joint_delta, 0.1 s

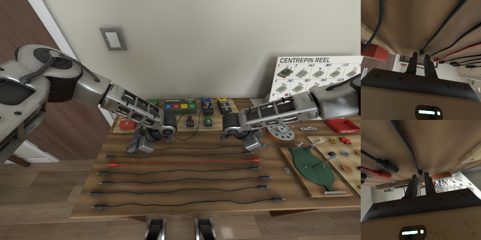R joints 92 35 -132 104 65 -99 -16, 396 -336 23, 3 -77 -64, 100 3 0, 18. L joints 94 9 -132 95 88 -98 -2, 378 201 24, -3 76 -65, -100 -4 0, 18. Torso joints 412. Base. Head 0 47. Camera 120 0 465, 68 0 -73, 0 -100 0

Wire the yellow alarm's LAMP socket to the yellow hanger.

R494504495494491509498500 L492505493500490507501500
